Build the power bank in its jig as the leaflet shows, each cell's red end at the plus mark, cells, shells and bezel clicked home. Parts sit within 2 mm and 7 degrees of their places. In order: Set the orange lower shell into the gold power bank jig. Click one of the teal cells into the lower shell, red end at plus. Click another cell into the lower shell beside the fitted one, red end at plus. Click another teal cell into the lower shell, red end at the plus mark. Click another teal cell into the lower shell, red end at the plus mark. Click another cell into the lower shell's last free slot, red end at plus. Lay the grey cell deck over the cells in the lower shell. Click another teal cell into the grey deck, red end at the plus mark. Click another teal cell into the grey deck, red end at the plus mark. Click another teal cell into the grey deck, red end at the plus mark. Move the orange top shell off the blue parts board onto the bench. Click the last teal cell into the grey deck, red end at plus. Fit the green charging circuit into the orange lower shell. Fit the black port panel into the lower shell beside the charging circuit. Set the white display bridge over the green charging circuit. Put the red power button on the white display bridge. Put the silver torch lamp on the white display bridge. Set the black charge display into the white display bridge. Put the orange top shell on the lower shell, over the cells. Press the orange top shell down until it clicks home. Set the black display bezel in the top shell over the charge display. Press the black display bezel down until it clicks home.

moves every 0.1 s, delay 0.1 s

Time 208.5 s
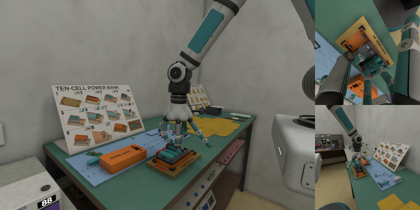C509 R520556389500600499435499424024t500478647i610464632m512517646r490514644l389464631e576415357

R502510500r497504503
Rr497505504
R503509500501500499500i501500499r497507504
Rm500502502r496508505
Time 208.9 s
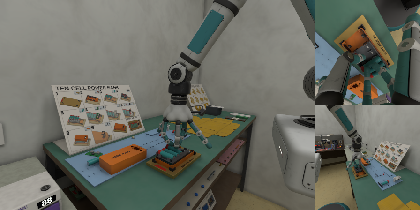C509 R520557389499600499435499424023t500478647i612463630m513516645r489513644l388464630e576415358

hold
Ri502500498m500503502r495510506
Rr495511506
Rr495511507
R502511501i503499497m500503503r494512507
R502513500m500503503r494513508
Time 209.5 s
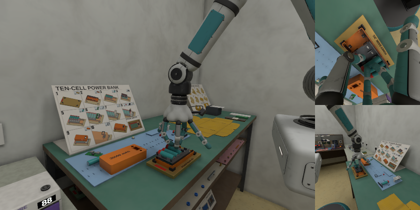C509 R520557389499600499435499424023t500478647i610465632m513516646r490513644l388464630e576415358

R503514500m500504503r493514508
Rr492515508
Rr492517508
Rm500505503r491518508
Rr490519508
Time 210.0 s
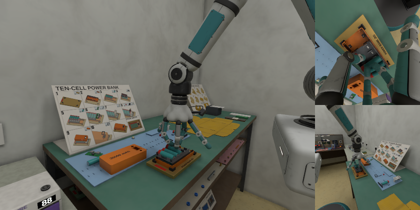C509 R520557389498600499435498424023t500478647i611464631m513516646r490513644l388464630e576415358

hold
Rm500506504r490520509
R502516500r489521509
R502519500r489522509
Rr488523509
hold
